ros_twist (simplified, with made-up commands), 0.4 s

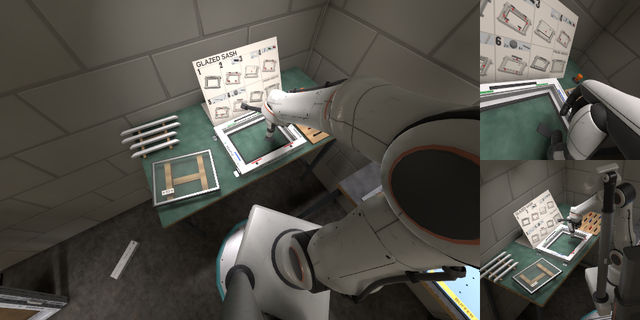R 524 199 83, 0 1 -100, 99 -10 0, 21, tips 23 36 155, 24 94 156, 9 62 105, -14 57 94, -30 56 85. Base. Camera 3 178 698, 46 15 -87, 32 -95 0

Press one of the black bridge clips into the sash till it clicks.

twist: {linear: {x: 0.001, y: -0.003, z: -0.064}, angular: {x: 0.00, y: 0.00, z: -0.02}}
gripper: {position: 0.018}
thumb: {thumb_x: 0.001, thumb_y: 0.004, thumb_z: 0.000}
index: {index_x: 0.000, index_y: 0.000, index_z: 0.000}
middle: {middle_x: 0.000, middle_y: 0.000, middle_z: 0.000}
ring: {ring_x: 0.000, ring_y: 0.000, ring_z: 0.000}
little: {little_x: 0.000, little_y: 0.000, little_z: 0.000}
cmd_vel: {linear: {x: 0.000, y: 0.000}, angular: {z: 0.000}}
